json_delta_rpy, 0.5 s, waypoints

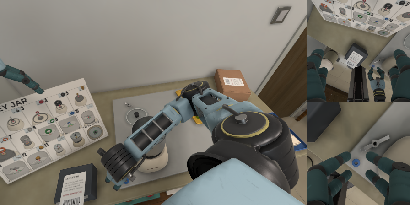R 326 -117 83, 25 -4 -97, 16 -98 8, 24, tips 19 -20 131, 19 20 131, -19 20 131, -19 -20 131. L 577 0 381, 0 0 -100, 0 -100 0, 112, tips 19 66 131, 19 -66 131, -19 -66 131, -19 66 131. Base. Head -46 46. Camera 110 -60 659, 47 -50 -72, -72 -69 0

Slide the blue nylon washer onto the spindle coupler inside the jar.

{"right": {"position": {"x": 3.2, "y": -3.9, "z": -7.0}, "rotation": {"roll": 5.5, "pitch": -3.9, "yaw": -21.0}, "thumb": {"thumb_x": 0.0, "thumb_y": -0.1, "thumb_z": 0.0}, "index": {"index_x": 0.0, "index_y": 0.4, "index_z": 0.0}, "middle": {"middle_x": 0.0, "middle_y": -0.1, "middle_z": 0.1}, "ring": {"ring_x": 0.0, "ring_y": -0.1, "ring_z": 0.0}}, "left": {"position": {"x": 0.0, "y": 0.1, "z": -0.1}}, "base": {"forward": 0.0, "left": 0.1, "turn_left": 0.0}}
